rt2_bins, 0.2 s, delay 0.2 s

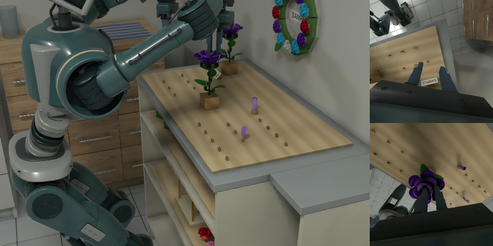R 479 -21 216, -2 2 -100, 73 -68 -3, 17. L 445 324 179, 1 -1 -100, 54 84 0, 41. Base. Camera -158 -1390 713, 32 83 -45, 93 -37 -2

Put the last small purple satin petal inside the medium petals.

0 127 119 139 128 128 134 215 128 128 128 128 128 128 160 128 128 128
